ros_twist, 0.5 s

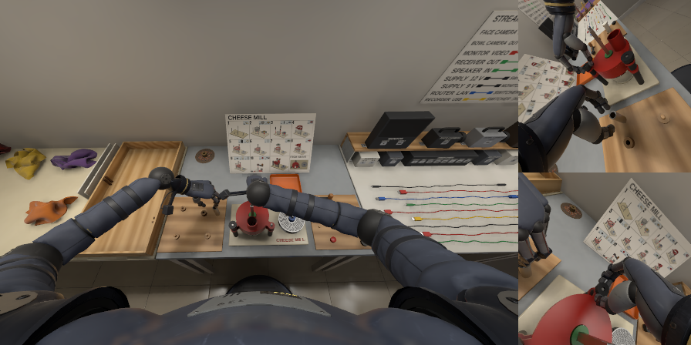R 471 28 987, 0 2 -100, 100 9 0, 21, tips 17 29 124, 24 66 125, 6 66 125, -10 42 56, -22 42 51. L 441 202 963, 0 0 -100, -18 98 0, 29, tips 15 -24 124, 24 -69 125, 7 -69 125, -10 -40 66, -21 -39 60. Base. Head 0 54. Camera 122 1 1626, 58 0 -81, 0 -100 0

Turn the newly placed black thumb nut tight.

right_twist: {linear: {x: -0.001, y: -0.001, z: 0.001}, angular: {x: -0.01, y: 0.00, z: -0.64}}
right_gripper: {position: 0.023}
right_thumb: {thumb_x: -0.002, thumb_y: -0.025, thumb_z: 0.007}
right_index: {index_x: 0.002, index_y: 0.014, index_z: 0.002}
right_middle: {middle_x: 0.000, middle_y: 0.014, middle_z: 0.004}
right_ring: {ring_x: 0.002, ring_y: 0.000, ring_z: 0.000}
right_little: {little_x: 0.000, little_y: 0.000, little_z: 0.000}
left_twist: {linear: {x: 0.000, y: 0.000, z: 0.000}, angular: {x: 0.00, y: 0.00, z: 0.00}}
left_gripper: {position: 0.030}
left_thumb: {thumb_x: 0.000, thumb_y: 0.000, thumb_z: 0.000}
left_index: {index_x: 0.000, index_y: 0.000, index_z: 0.000}
left_middle: {middle_x: 0.000, middle_y: 0.000, middle_z: 0.000}
left_ring: {ring_x: 0.000, ring_y: 0.000, ring_z: 0.000}
left_little: {little_x: 0.000, little_y: 0.000, little_z: 0.000}
cmd_vel: {linear: {x: 0.000, y: 0.000}, angular: {z: 0.000}}
head: {pan: 0.00, tilt: 0.00}
